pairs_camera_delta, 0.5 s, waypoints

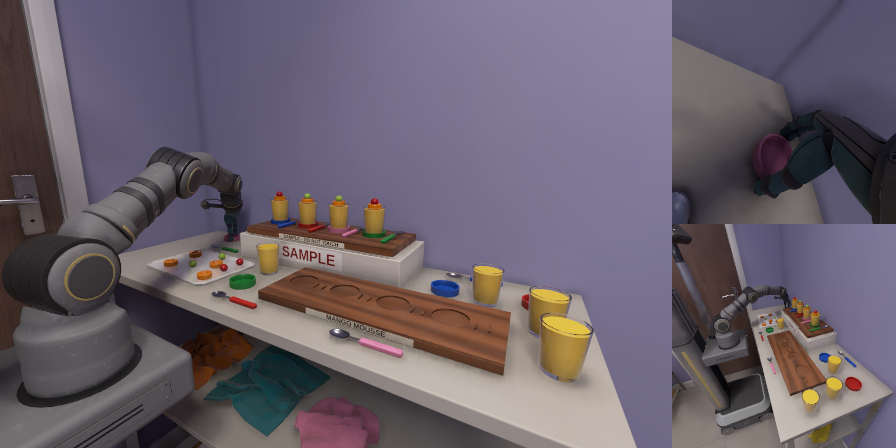R -362 39 1085, 0 98 21, -24 -21 95, 69, tips 13 -1 105, 20 80 105, 5 80 105. Base. Camera 283, 0 -98 -21

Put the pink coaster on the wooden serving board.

position x=+0 y=+1 z=-1 rotation rx=-0.2 ry=+0.1 rz=-0.5 grip=-10 thumb thumb_x=+0 thumb_y=+5 thumb_z=+0 index index_x=+0 index_y=-5 index_z=+0 middle middle_x=+0 middle_y=-5 middle_z=+0 | base forward=+0 left=+0 turn_left=+0.0
